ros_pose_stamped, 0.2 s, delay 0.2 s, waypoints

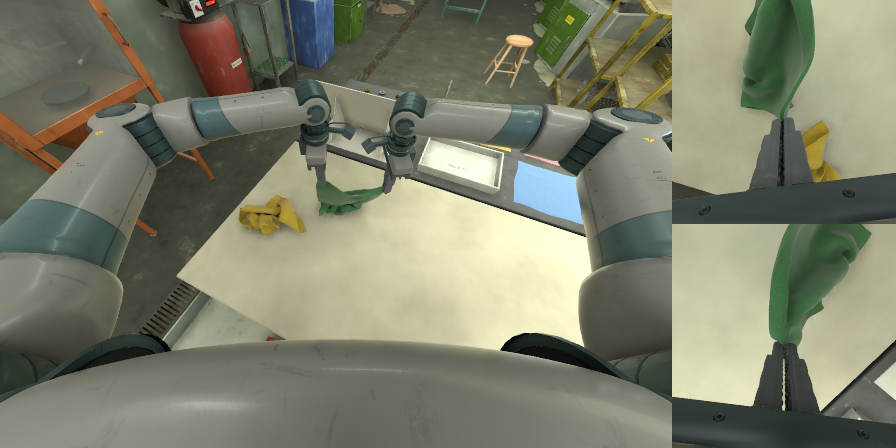R 602 -164 1012, 9 -2 -100, 99 10 8, 4. L 620 44 1027, 8 -2 -100, -100 2 -8, 3. Base. Head 0 58. Camera 126 -1 1558, 53 0 -85, 0 -100 0
right_pose: {position: {x: 0.6023, y: -0.1635, z: 1.0120}, orientation: {x: 0.670, y: 0.741, z: 0.020, w: 0.040}}
right_gripper: {position: 0.0041}
left_pose: {position: {x: 0.6199, y: 0.0441, z: 1.0271}, orientation: {x: -0.700, y: 0.713, z: -0.035, w: 0.018}}
left_gripper: {position: 0.0025}
base: {forward: 0.0000, left: 0.0000, turn_left: 0.000}
head: {pan: -0.002, tilt: 1.011}

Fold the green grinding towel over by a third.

right_pose: {position: {x: 0.5847, y: -0.2045, z: 1.0908}, orientation: {x: 0.717, y: 0.695, z: 0.022, w: 0.053}}
right_gripper: {position: 0.0030}
left_pose: {position: {x: 0.6233, y: 0.0161, z: 1.0955}, orientation: {x: -0.671, y: 0.739, z: -0.054, w: 0.023}}
left_gripper: {position: 0.0000}
base: {forward: 0.0003, left: -0.0001, turn_left: 0.000}
